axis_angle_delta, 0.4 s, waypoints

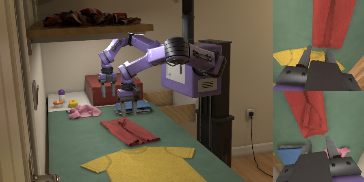R 406 -266 952, 0 0 -100, 100 -1 0, 45. L 413 57 922, 0 0 -100, -100 5 0, 44. Base. Camera 989 1547 1398, -37 -90 -22, -92 39 -4

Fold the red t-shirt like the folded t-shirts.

right position: 1.5 2.4 0.0; rotation: 0.12 -0.01 0.99 3.2
left position: 0.1 -0.6 0.0; rotation: 0.02 0.03 -1.00 0.6
base: 0.0 0.0 -3.3
